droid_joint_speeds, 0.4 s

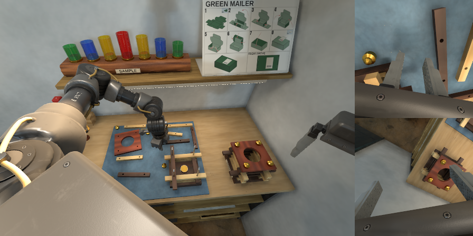R joints 147 20 -125 126 -49 36 -156, 404 -157 468, 0 0 -100, 20 98 0, 110. L joints 80 48 -117 106 -55 -22 67, 456 349 82, 12 2 -99, 97 22 12, 31. Torso joints 926. Base. Head 32 46. Camera 119 43 763, 59 37 -72, 53 -85 0

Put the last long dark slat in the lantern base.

[0.00, 0.00, 0.00, 0.00, 0.00, 0.00, 0.00, 0.00, -0.09, -0.07, 0.16, -0.41, 0.04, 0.15, 0.41, 0.72, 0.000, 0.000, 0.000, 0.000, 0.00, 0.00]
